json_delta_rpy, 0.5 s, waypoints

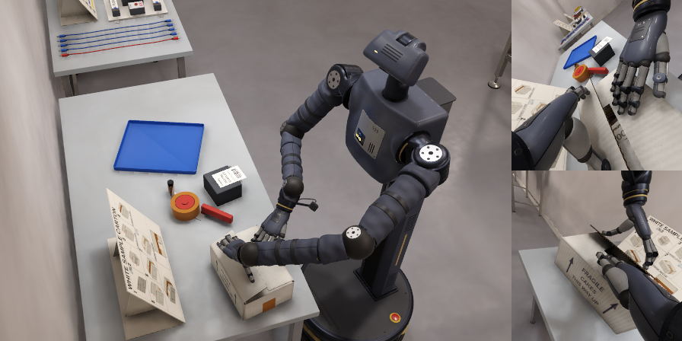R 439 19 77, 8 21 -97, 91 38 16, 30, tips 56 103 75, 27 144 97, 5 153 101, -18 146 97, -40 124 84. L 593 50 122, -1 -2 -100, -1 100 -2, 96, tips 14 37 106, 21 -131 107, 4 -130 108, -12 -131 104, -31 -125 83. Base. Camera 1059 1019 1648, -33 -62 -71, -89 45 2

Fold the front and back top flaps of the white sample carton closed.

{"right": {"position": {"x": -3.5, "y": -3.0, "z": -10.4}, "rotation": {"roll": -0.9, "pitch": 3.0, "yaw": -0.5}, "grip": 0.16, "index": {"index_x": 0.0, "index_y": -0.8, "index_z": -0.2}, "middle": {"middle_x": -6.5, "middle_y": -13.5, "middle_z": 12.5}, "ring": {"ring_x": 1.3, "ring_y": -6.6, "ring_z": 6.9}, "little": {"little_x": 0.0, "little_y": 0.2, "little_z": 0.1}}, "left": {"position": {"x": -10.6, "y": 0.2, "z": -30.4}, "rotation": {"roll": 0.1, "pitch": 3.2, "yaw": -0.2}, "thumb": {"thumb_x": 2.6, "thumb_y": 0.0, "thumb_z": 1.0}, "index": {"index_x": 0.6, "index_y": 2.1, "index_z": 1.2}, "middle": {"middle_x": 0.2, "middle_y": 0.7, "middle_z": 0.1}, "ring": {"ring_x": 0.1, "ring_y": 0.0, "ring_z": 0.0}, "little": {"little_x": 0.1, "little_y": -0.3, "little_z": 0.1}}}
